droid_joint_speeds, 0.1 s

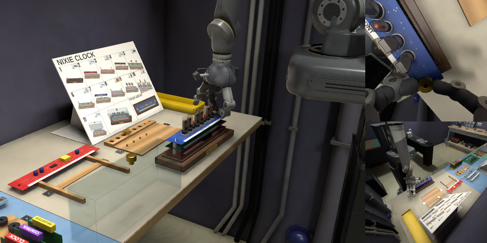R joints 24 35 -1 136 2 10 17, 384 -152 89, 0 0 -100, 66 -75 0, 19, tips 0 -23 157, 30 115 165, 0 19 159, -30 116 165. Torso joints 890. Base. Camera 135 1078 541, 27 -89 -36, -95 -30 3

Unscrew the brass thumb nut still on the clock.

[0.23, 0.01, 0.26, 0.00, -0.95, 0.00, -1.18, 0.97, 0.000, 0.000, 0.000, 0.000, -0.028, 0.016, 0.000, 0.000, 0.000, 0.000, -0.011, 0.006, 0.000, 0.000, 0.000, 0.00]
